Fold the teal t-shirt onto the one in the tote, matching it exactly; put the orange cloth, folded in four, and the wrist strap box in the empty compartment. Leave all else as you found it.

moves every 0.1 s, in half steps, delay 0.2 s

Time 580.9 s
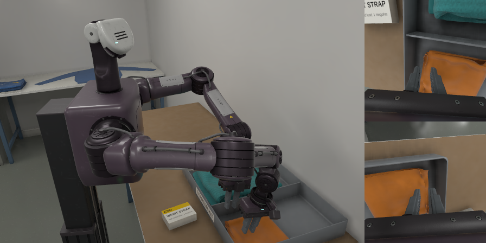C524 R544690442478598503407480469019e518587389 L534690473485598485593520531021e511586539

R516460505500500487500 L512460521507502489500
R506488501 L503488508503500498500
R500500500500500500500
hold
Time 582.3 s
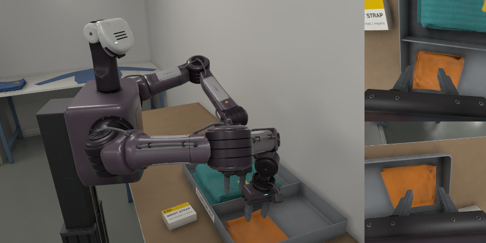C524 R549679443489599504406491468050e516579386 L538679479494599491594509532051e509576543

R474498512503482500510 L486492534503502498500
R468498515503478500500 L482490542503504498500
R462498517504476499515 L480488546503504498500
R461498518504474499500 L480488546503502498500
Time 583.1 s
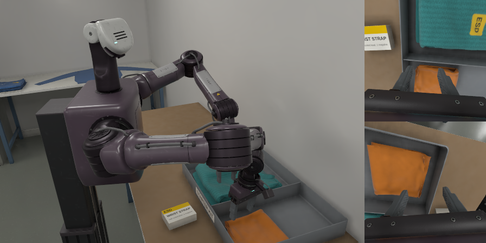C524 R538679449488599506419494441070e515578385 L532676494496600494596505528051e502572556

R463498521504474502505 L480488543503504498500
R463498521504472499500 L480488543503504498500
R463498521504472499505e504492515 L478490543503504498500
R464498523506474501500e504492518 L479490542503502498500
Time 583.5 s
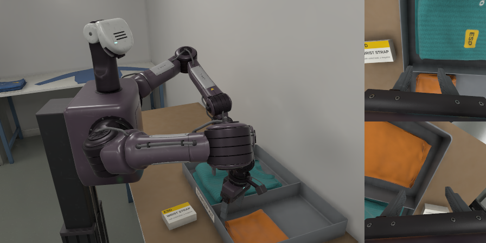C524 R530679453485599507433495426080e516577386 L528673504498600496597503526051e497569564

R464500523506474501505 L481490540504502499500
R463500524506472501500 L479488539504504499500
R464500523504474502500 L479490539503504498500
R463502521502474503500 L479490539502504499500
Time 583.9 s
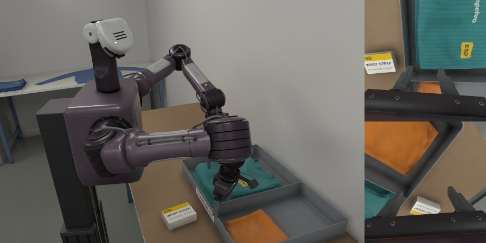C524 R522679459484598507450498413090e516576389 L524671513499600499597501524051e490568571

R464502523501474504505 L478490537500504500500e468494525
R463504524499474506500 L479490534500506500500
R463508524501474507500 L479490534
R466512524502474506500 L479490534501504502500
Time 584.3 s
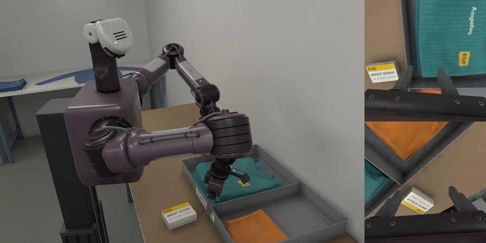C524 R515679464481598505469499405095e518576395 L519669522500600500598500521051e482567578

R466514524501474504505 L480490533500506500500
R464516523499472506500 L477490533500506500500
R464518525499472506500 L477490533502504499500
R465520527501474507500 L477490533503504500500
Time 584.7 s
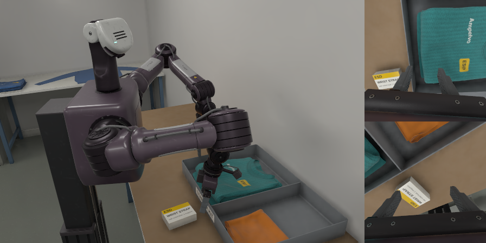C524 R507682470476597501489498401100e519578404 L515668530500600499599500516051e474569584

R465522527501474507505 L477490533501506502500
R465522527501474504500 L478490530500506500500
R465524527501474504500 L477490528500504500500
R467526529501474507500 L478490530500504500500
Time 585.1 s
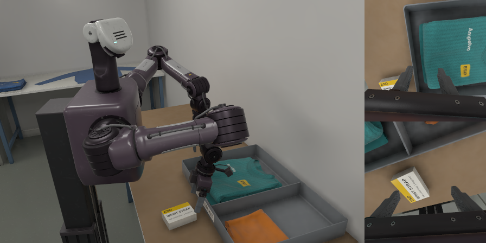C524 R500687476471595495511498401105e520581416 L511666538500600500599500513051e464572589

R468526527501474507504e486512564 L478492530500506500500
R471522525501476504500e486508557 L480492526
R476518521501480502500e487512545 L482492519503504500500
R481514515501486502500e492520529 L486494511
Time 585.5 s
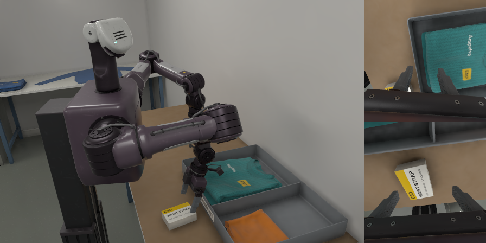C524 R492693483468594489531499405109e518584429 L506664545500600499600500509051e454577594

R487510510500490503500e494520522 L491496507
R492506503 L495498504500500500500
hold
R499498498
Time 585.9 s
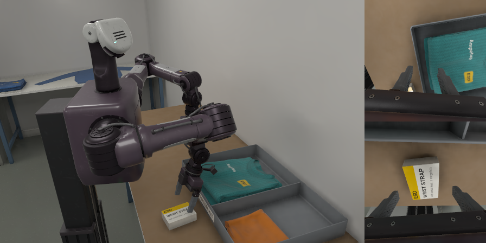C524 R489696487468593485542500409109e516588436 L503663549500600500600500507051e449581595

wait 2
L498498497
L496496495
R499500496
hold
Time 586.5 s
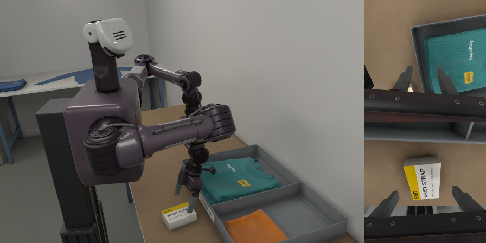C524 R488696487467593485542500409109e516588436 L503663549500600500600500507051e449581595

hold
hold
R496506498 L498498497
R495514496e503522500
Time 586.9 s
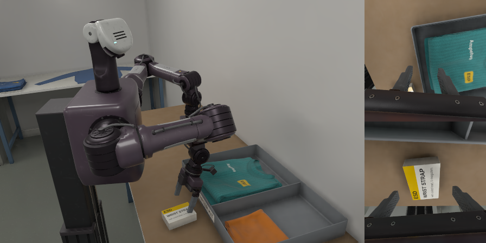C524 R488697487467593485542500409109e516588436 L503663549500600500600500507051e449581595

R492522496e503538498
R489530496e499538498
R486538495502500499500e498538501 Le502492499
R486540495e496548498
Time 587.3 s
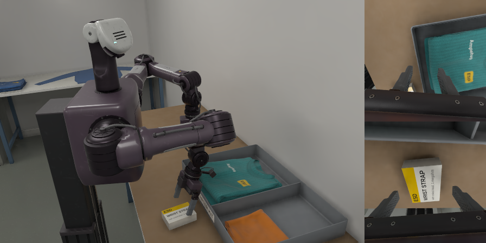C524 R487701487467593485542500409109e516592435 L503663548500600500600500507051e449581595

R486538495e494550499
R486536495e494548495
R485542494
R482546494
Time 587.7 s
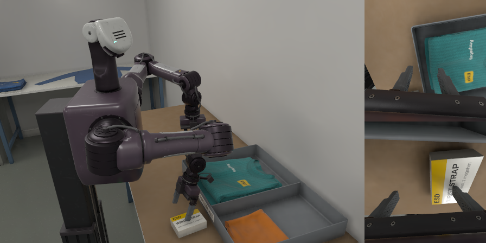C524 R486706486469594483542497409109e515601436 L503663548500600500600500507051e449580595

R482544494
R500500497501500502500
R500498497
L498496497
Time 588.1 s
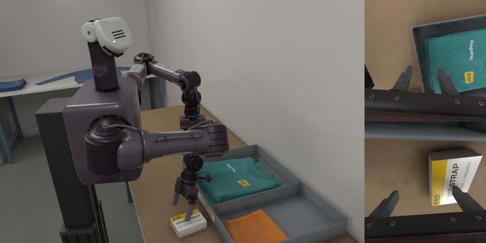C524 R486707486473593477543490410109e513603439 L503663549500600500600500507051e450579595

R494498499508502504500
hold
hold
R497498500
